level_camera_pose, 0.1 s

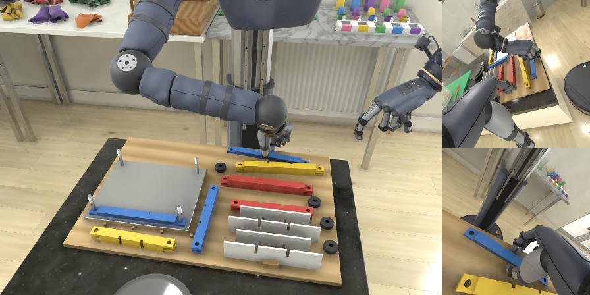R 113 607 739, 0 100 0, 30 0 96, 27, tips 15 25 124, 24 67 125, 7 68 125, -10 40 66, -21 39 60. L 365 489 670, 0 100 0, 99 0 12, 96, tips 15 12 123, 24 -105 124, 6 -106 125, -10 -40 67, -21 -39 60. Base. Camera 635, -1 62 78, 100 2 0
R528652435500600500530500596027t500500500i500500500m500500500r500500500l500500500 L591622418500600500599500512096t500500500i500500500m500500500r500500500l500500500 B500500500

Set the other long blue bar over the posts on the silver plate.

R528652435500600500530500596028t499500500
